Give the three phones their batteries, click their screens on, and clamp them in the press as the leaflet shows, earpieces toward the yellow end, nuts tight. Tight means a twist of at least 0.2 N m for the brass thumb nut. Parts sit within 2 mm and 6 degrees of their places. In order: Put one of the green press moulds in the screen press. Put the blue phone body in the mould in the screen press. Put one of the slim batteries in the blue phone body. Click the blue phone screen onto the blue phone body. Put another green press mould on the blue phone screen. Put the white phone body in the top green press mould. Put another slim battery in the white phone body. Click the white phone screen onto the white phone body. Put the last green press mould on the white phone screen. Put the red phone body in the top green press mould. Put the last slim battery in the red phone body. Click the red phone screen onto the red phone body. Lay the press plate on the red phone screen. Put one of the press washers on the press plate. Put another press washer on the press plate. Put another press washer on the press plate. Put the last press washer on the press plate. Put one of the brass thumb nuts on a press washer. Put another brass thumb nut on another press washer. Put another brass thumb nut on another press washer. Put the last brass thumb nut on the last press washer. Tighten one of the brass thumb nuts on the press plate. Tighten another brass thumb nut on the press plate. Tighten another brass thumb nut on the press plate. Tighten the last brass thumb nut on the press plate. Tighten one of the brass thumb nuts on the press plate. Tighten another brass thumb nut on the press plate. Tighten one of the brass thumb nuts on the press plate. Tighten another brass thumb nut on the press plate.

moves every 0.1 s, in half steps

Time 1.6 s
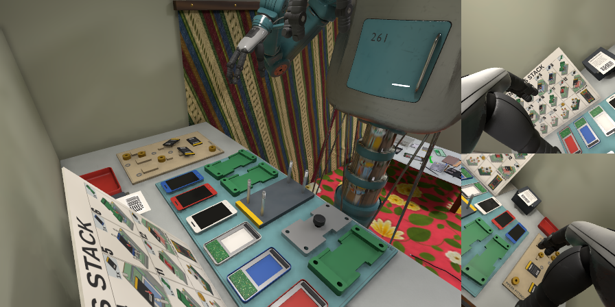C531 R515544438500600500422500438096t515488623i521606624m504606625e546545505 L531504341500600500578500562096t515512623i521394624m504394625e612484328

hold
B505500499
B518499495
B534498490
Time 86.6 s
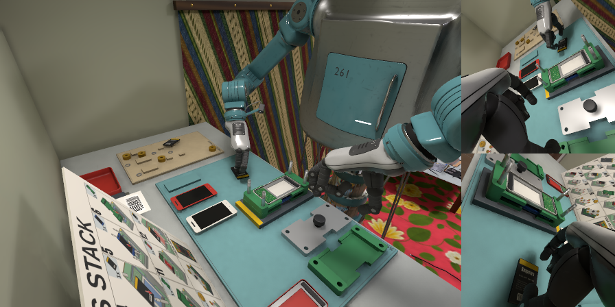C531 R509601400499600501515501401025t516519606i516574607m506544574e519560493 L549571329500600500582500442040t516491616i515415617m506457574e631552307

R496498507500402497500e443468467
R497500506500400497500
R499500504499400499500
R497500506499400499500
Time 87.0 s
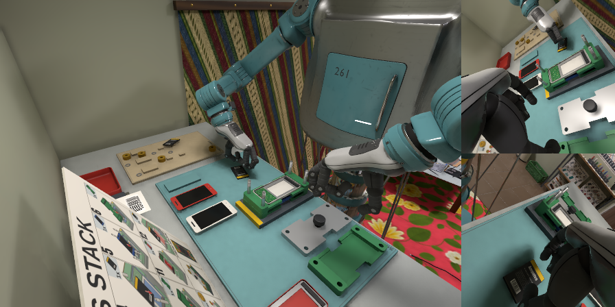C531 R508601401500600499577500436025t516519606i516574607m506544574e508555483 L548571329500600500582500442040t516491616i515415617m506457574e631552307

R497500506501402499500
R499500504501402499500
R499500504501404501500
R499500504501408501500e478478429
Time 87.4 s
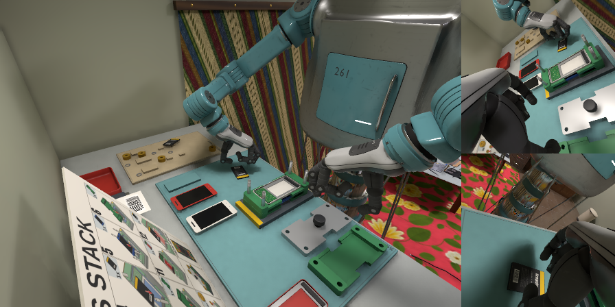C531 R508601402500600499600500501025t516519606i516574607m506544574e503552467 L548571329500600500582500442040t516491616i515415617m506457574e631552307

R499500504501424501500e475468445
R499500504501446501500e474464463
R497500503500472500500
R499500501
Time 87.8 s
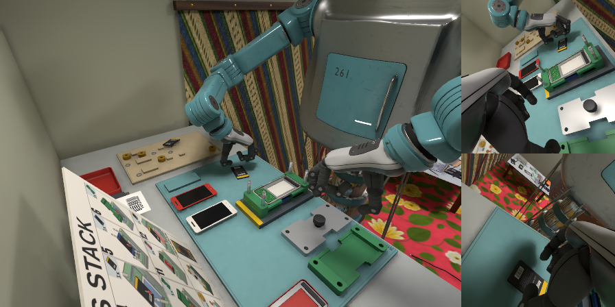C531 R507601403500600500594500534025t516519606i516574607m506544574e498546459 L549571329500600500582500442040t516491616i515415617m506457574e631552307

hold
hold
R500512497
R500524497
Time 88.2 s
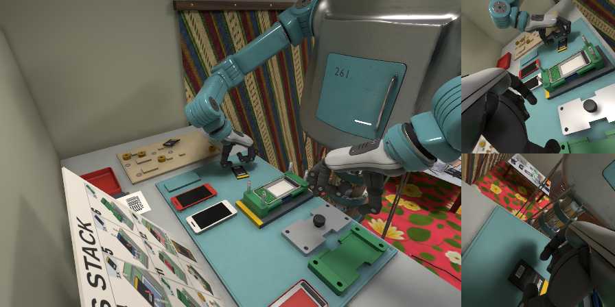C531 R508602402500600500594500534025t516519606i516574607m506544574e498546458 L549571329500600500582500442040t516491616i515415617m506457574e631552307

R500530500501502501500
R500528500
R500522500
R500514500
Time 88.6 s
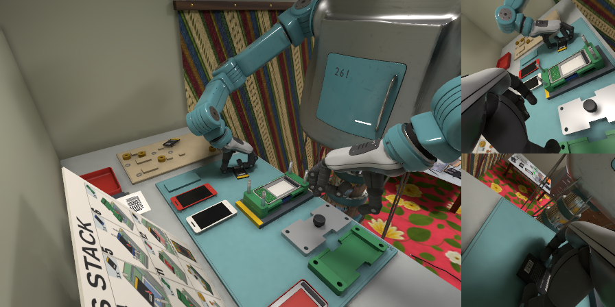C531 R507608403500600500594500534025t516519606i516574607m506544574e500548457 L549571329500600500582500442040t516491616i515415617m506457574e631552307

hold
R500502500
Rt500502500i500498500
Rt501508500i501492500
Rt501506500i500499500
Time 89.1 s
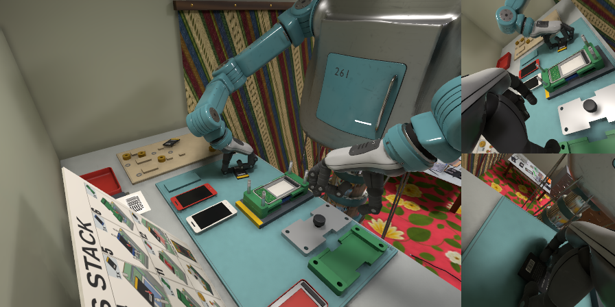C531 R508608403500600500594500534020t517522607i517571607m506544574e500548457 L549571329500600500582500442040t516491616i515415617m506457574e631552307

Rt500502500i500498500m500500499
Rt500501499m500500497
Rt500502499i501496499
Rm500500497
Rt500503499m500500497
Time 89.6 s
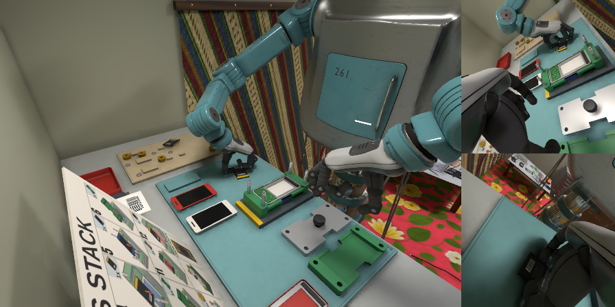C531 R507608403500600500594500533020t517522606i517571607m506544570e500548457 L549571329500600500582500442040t516491616i515415617m506457574e631552307

Rt500504499i500496499m500500497
Ri500495499m500500497
Rt500505499m500500497
hold
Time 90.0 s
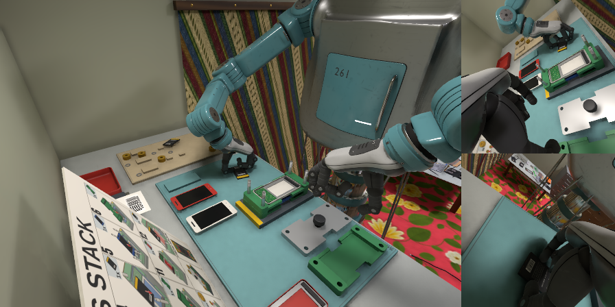C531 R507608403500600500594500533020t517522606i517571607m506544566e500548457 L549571329500600500582500442040t516491616i515415617m506457574e631552307

Rm500500497
R500498500
R500482500500504500500
R500460500500510500500m500501498
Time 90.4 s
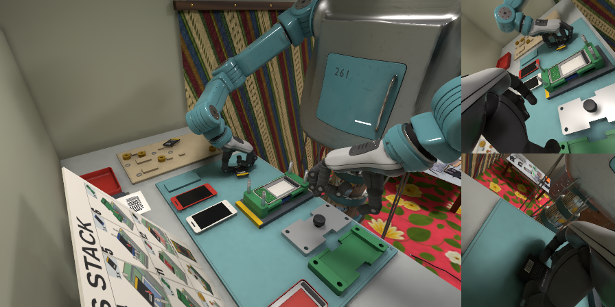C531 R507605403499600500595500531020t517522607i517571608m506544564e500548458 L548571329500600500582500442040t516491616i515415617m506457574e631552307

R500430500501528499500
R503406497501550499500
R511394485501564499500e482472543
R524398471501568499500
